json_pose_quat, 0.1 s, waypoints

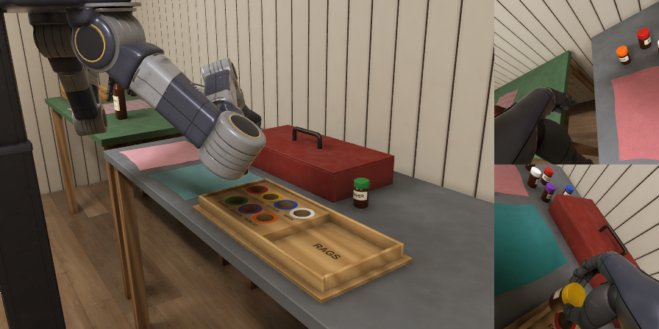R 423 -91 136, 0 0 -100, 85 53 0, 29, tips 16 26 124, 24 70 125, 6 71 125, -10 42 56, -22 42 51. L 333 559 208, 0 0 -100, -92 -39 0, 96, tips 15 12 123, 21 -106 124, 4 -106 125, -13 -107 122, -28 -104 102. Base. Camera -177 -1068 474, 51 80 -32, 84 -55 -4
{"right": {"position": [0.423, -0.091, 0.136], "rotation": [0.001, -0.485, -0.874, -0.001], "gripper": 0.029, "thumb": [0.016, 0.026, 0.124], "index": [0.024, 0.070, 0.125], "middle": [0.006, 0.071, 0.125], "ring": [-0.010, 0.042, 0.056], "little": [-0.022, 0.042, 0.051]}, "left": {"position": [0.333, 0.559, 0.208], "rotation": [0.000, -0.833, 0.553, -0.002], "gripper": 0.096, "thumb": [0.015, 0.012, 0.123], "index": [0.021, -0.106, 0.124], "middle": [0.004, -0.106, 0.125], "ring": [-0.013, -0.107, 0.122], "little": [-0.028, -0.104, 0.102]}, "base": [0.000, 0.000, 0.000]}

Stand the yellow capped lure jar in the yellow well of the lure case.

{"right": {"position": [0.435, -0.146, 0.136], "rotation": [0.001, -0.489, -0.872, 0.002], "gripper": 0.015, "thumb": [0.017, 0.053, 0.114], "index": [0.022, 0.055, 0.121], "middle": [0.006, 0.055, 0.119], "ring": [-0.010, 0.041, 0.057]}, "left": {"position": [0.333, 0.559, 0.207], "rotation": [0.000, -0.832, 0.555, 0.000]}}
